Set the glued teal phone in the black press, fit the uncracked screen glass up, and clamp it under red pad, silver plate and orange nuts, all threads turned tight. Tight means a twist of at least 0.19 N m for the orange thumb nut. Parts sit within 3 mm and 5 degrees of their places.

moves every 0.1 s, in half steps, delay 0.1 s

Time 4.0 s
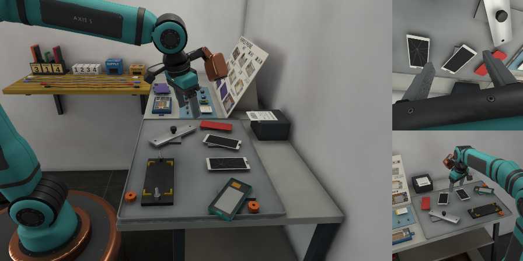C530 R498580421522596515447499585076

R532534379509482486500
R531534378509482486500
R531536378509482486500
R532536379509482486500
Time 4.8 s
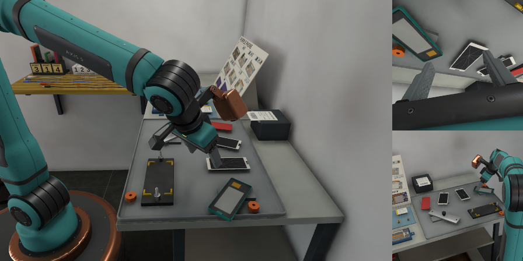C530 R509593379532589533429499570076

R532538392514476486500
R532538402513478487500
R524532427510482490500
R518526453508488494500
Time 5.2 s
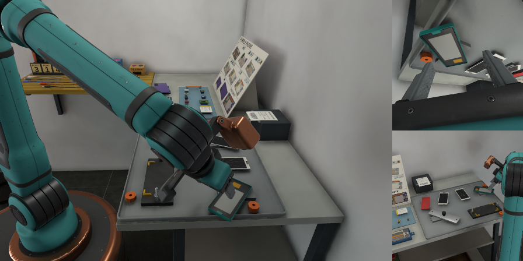C530 R514599362533584544420500560076

R508516478
R502506491501498498500
hold
hold
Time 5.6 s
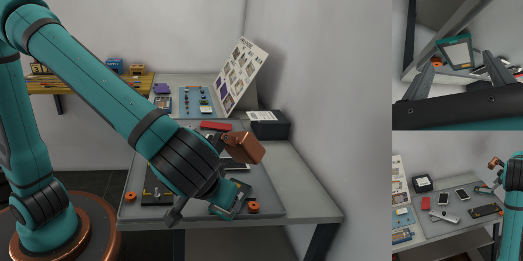C530 R517603355533581549417500556076

hold
hold
hold
R497494503
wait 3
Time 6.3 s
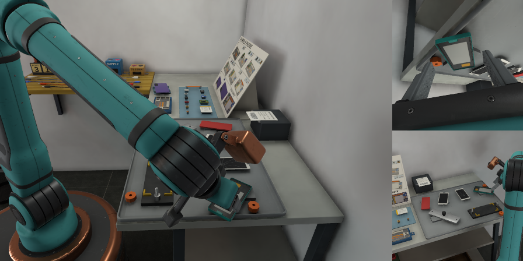C530 R517603355533581549417500556076

R499498504
R502502510
R510510519
R519522531502498501500
R528530541
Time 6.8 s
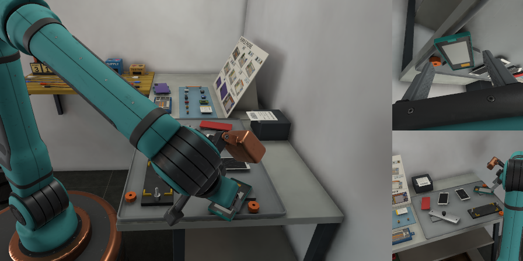C530 R517603357533581549417500556076

R528532541504498501500
R522528536
R512522523
R507516516503500500500
